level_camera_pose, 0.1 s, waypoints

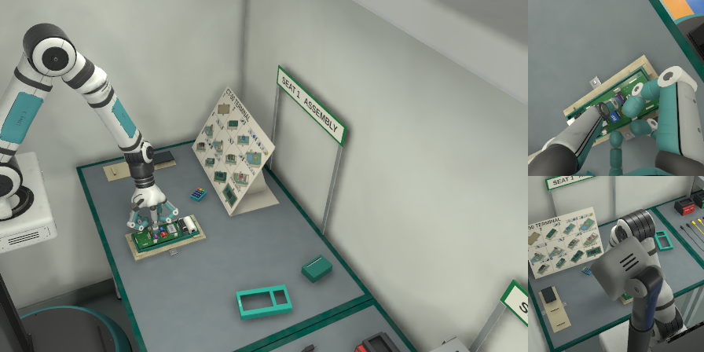R -264 1120 1052, 19 91 -36, -42 41 81, 20, tips 0 0 146, 26 -9 108, 16 22 108, -16 22 108, -26 -8 108. Base. Camera 1182, 5 64 77, 100 -7 0
R434780513519591464458541581020t500500500i500500500m500500500r500500500l500500500 B500500500

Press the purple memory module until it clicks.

R435782513518592464458540581020t500499500i500500501m499500500l500500501
